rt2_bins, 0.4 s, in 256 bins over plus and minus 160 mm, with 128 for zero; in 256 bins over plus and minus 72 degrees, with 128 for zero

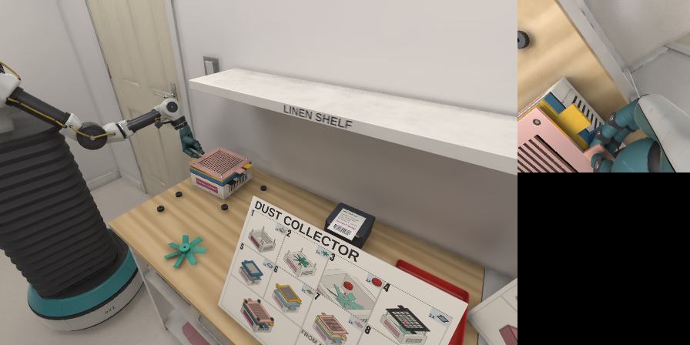R 555 -477 109, 36 -83 -42, -17 38 -91, 0, tips 16 43 122, 23 56 124, 7 57 124, -10 42 57, -22 41 51. Base. Camera 67 -1345 647, 57 61 -55, 72 -69 -1

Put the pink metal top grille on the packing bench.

0 128 128 132 102 119 130 255 128 128 128 128 128 128 128 128 128 128 128 128 128 128 128 128 128 128
